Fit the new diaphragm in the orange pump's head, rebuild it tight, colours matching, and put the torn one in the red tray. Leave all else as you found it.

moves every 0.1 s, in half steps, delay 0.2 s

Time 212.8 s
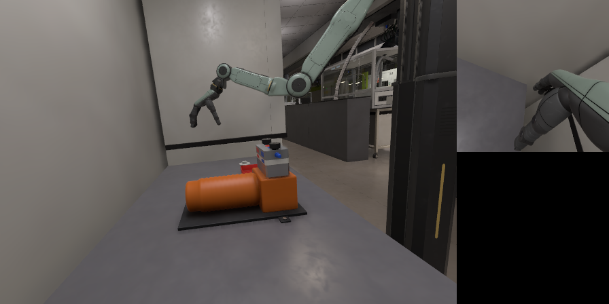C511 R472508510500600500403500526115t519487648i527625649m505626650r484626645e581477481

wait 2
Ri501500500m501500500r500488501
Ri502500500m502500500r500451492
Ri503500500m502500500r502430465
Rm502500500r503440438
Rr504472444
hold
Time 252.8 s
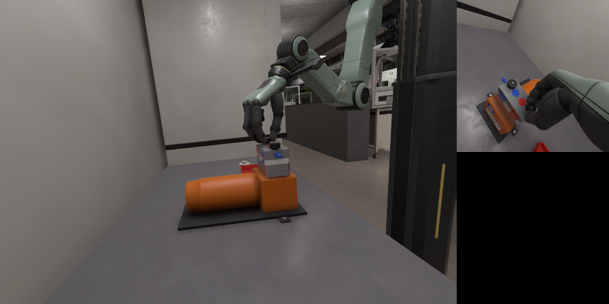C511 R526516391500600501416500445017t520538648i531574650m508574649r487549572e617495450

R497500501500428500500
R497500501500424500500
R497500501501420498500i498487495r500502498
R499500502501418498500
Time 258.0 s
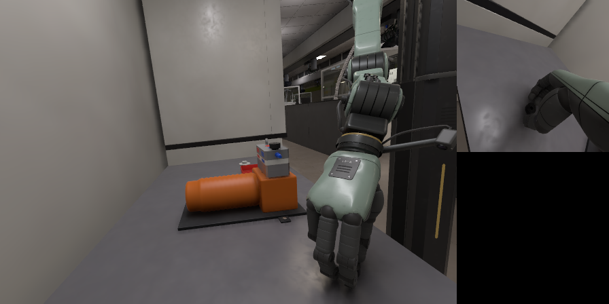C511 R542557318500600500421500439037t519529648i531585650m508583650r487549577e608479411

R501462503r500500501
R497440512500508500500
R491424525500518500500m500499500
R486422545500532500500m501500500
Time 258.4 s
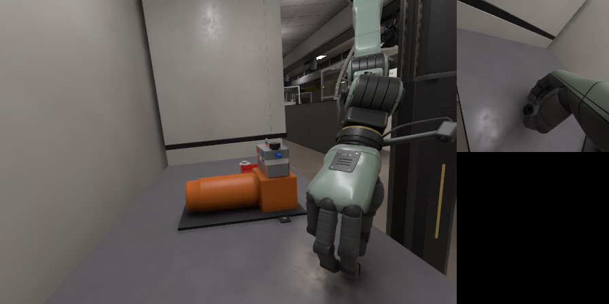C511 R542552319500600500420500439036t519528648i531584650m508583650r487549579e609480413

R480428565501544498500t501508499i499496499m500496499r500500499
R477432578503550499500t500501500i500498500m500499500r500500501
R476432579503554499500t501504500i500498500m500498500r500500499
R475432581503554499500t501511497i500495499m500494498r500500497
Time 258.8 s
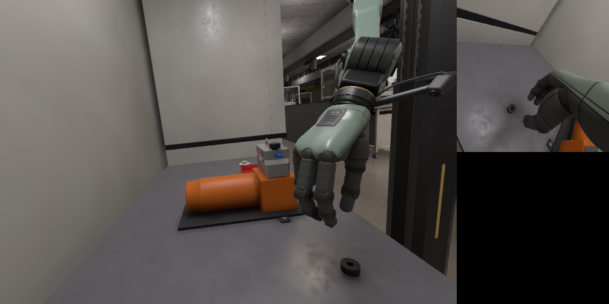C511 R539535330500600499407500462031t519532648i530582649m508581649r487549579e612484419

R475432578503554499500t500498500i500501500m500501500r500499500
R476434579503554499500t500496501i500501501m500502501r500500501
R476434579503554499500r500500502
R475432578503554499500t500497501
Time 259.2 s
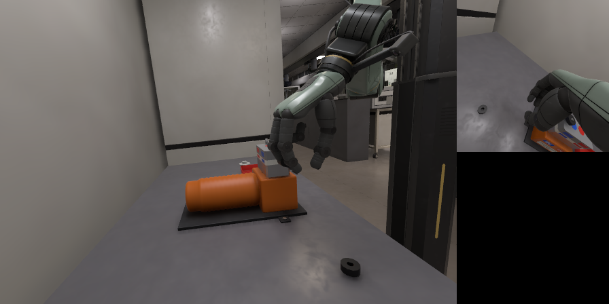C511 R534520348501600499400501502025t520536647i531580649m508579649r487548578e611485421

R476436577503552499500
R479466567503546499500
R482500555503538499500
R488532535503522499500
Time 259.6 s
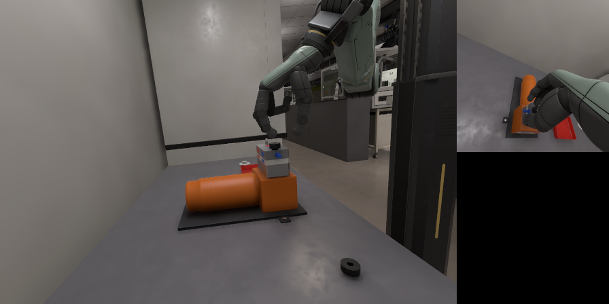C511 R530507365500600499408501540032t520530649i531581650m508582650r487548579e607483420

R493552515502510501500
R498548503
R502530501t500502500i500498500m500499500
R503512499t500505500i500494500m500495500
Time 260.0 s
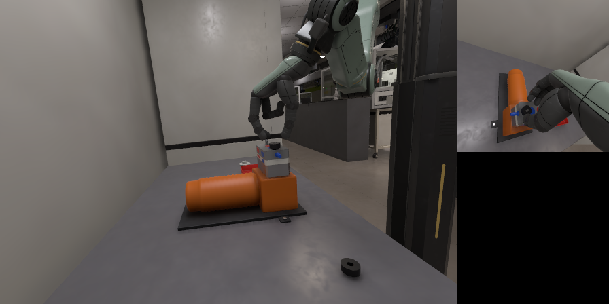C511 R527515371501600500416501554032t520530649i531581650m508582650r487548579e607484422

Ri500494500
R500500500t500504500i500494500m500495500
Rt500504500i500498500m500495500
Rt500501500
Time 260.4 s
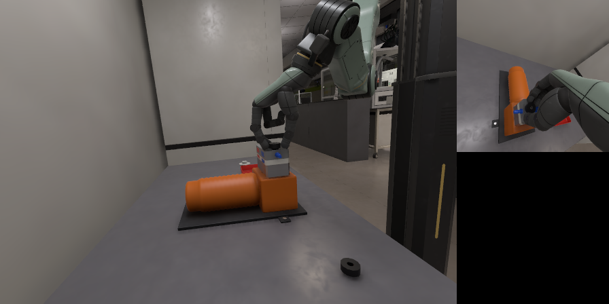C511 R528517371500600500415500553023t520535649i531577650m508577650r487548579e608485422

Rt500507498i499494498m500497498r500500499
Rt501516495i499490497m500494497r500500496
Rt501516495m500494497
Rt501517495i499489497m500493497r500500496
Rr500500497
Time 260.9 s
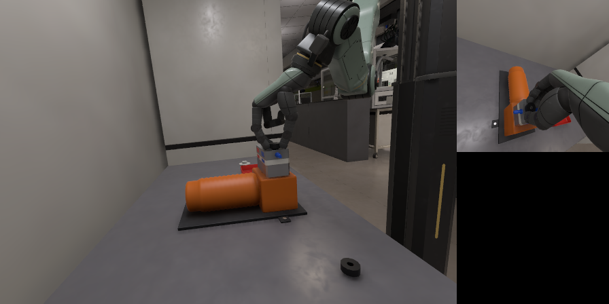C511 R528517371500600500415500553018t520537648i531574650m508574649r487548576e608485422

Rt502517495i498489497m499492497r500500497
Rt502520494i497488496m499491497r500501497
Rr500501497
R500500500501494498500t502515496i498490497m500494498r500501497
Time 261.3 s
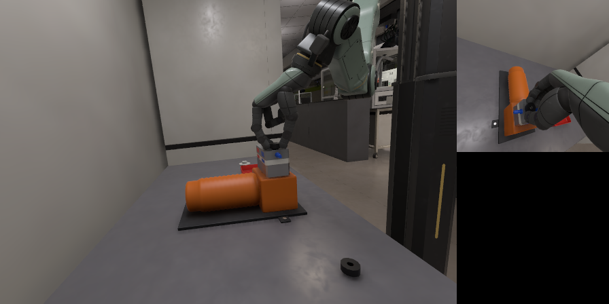C511 R528517371500600500416500553018t520537648i531574650m508574649r487549572e608485422

R500500500501486498500r500501497
R500500500500462500500t502514496i499491497r500501497
R500500500500436500500m500495498r500501498
R500500500498424499500r500502499
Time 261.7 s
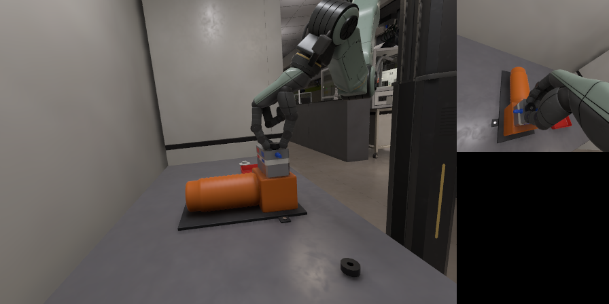C511 R528517371501600501409500540018t520537648i531574650m508574650r487550569e609486425

R500500500498424499500t502517495i498490497m500493497
R500500500499426502500t502519494i498489496
R500500500499426502500
R502500501498428499500i498489497
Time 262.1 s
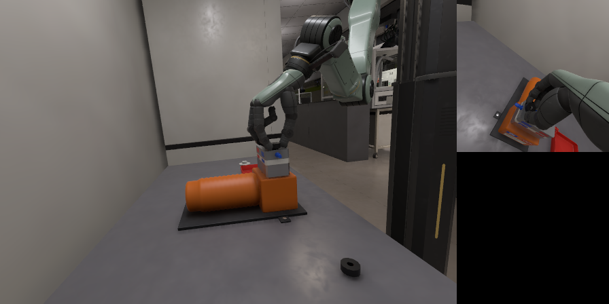C511 R528517371500600501401500484018t520537648i531574650m508574649r487552568e613491436

R499500502498430499500t503519494m499492497
R499500502500430500500
R500500500500432500500
R500500500498432499500m500493497
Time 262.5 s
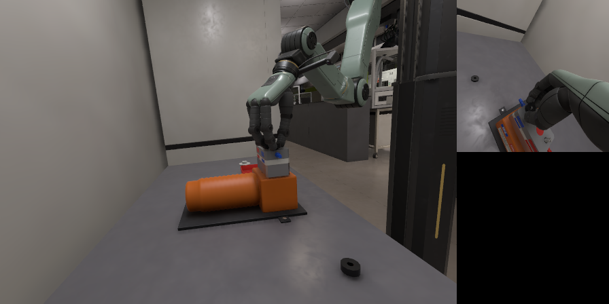C511 R527517371500600501424500435017t520537648i531574650m507573649r487552568e612492441

R500500500498430499500t502518494
R500500500500428500500t501517495m500494497
R500500500501424498500
R500500500501422498500
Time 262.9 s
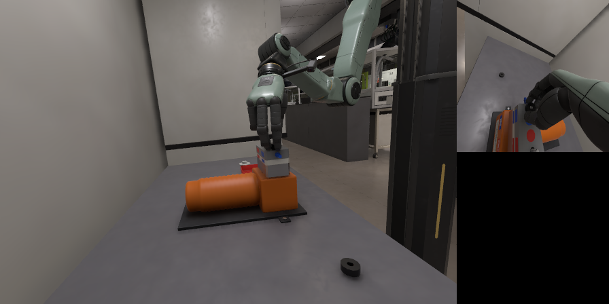C511 R527517371499600500468500405017t520537648i531574650m507573649r487552568e603489441

R499500502500422500500
R499500502500424500500
R499500502501450498500
R500500500501480498500
